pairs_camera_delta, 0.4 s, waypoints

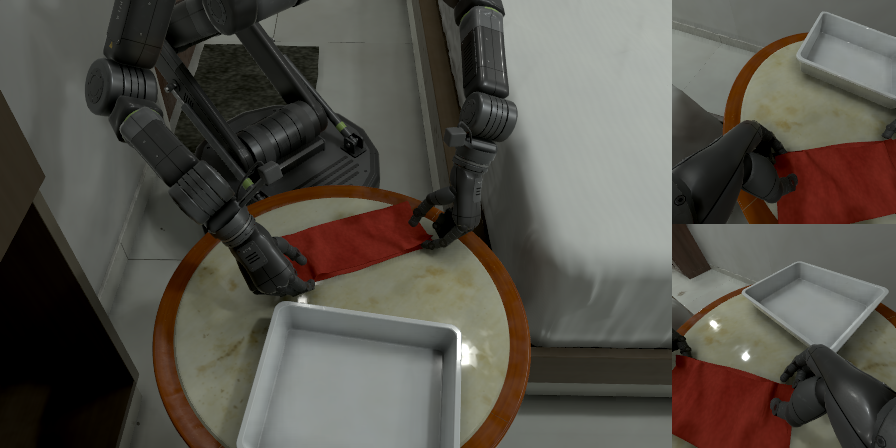R -51 78 921, 48 22 85, 34 85 -41, 15, tips 15 26 124, 15 68 125, 7 43 74, -10 41 65, -21 39 60. L 149 14 980, -68 47 57, -45 -87 18, 15, tips 15 -26 124, 15 -68 125, 7 -44 74, -10 -40 66, -22 -39 59. Camera 1274, 0 -67 -74

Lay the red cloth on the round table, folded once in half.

R: position x=+0 y=+0 z=-2 grip=-1 thumb thumb_x=+0 thumb_y=+1 thumb_z=+0 index index_x=+0 index_y=-1 index_z=+0 middle middle_x=+0 middle_y=+0 middle_z=+0 ring ring_x=+0 ring_y=-1 ring_z=+0 little little_x=+0 little_y=-1 little_z=-1 | L: position x=+0 y=+0 z=-2 grip=+1 thumb thumb_x=+0 thumb_y=+0 thumb_z=+0 index index_x=+0 index_y=+1 index_z=+0 middle middle_x=+0 middle_y=+0 middle_z=+0 ring ring_x=+0 ring_y=+0 ring_z=+0 little little_x=+0 little_y=+0 little_z=+0
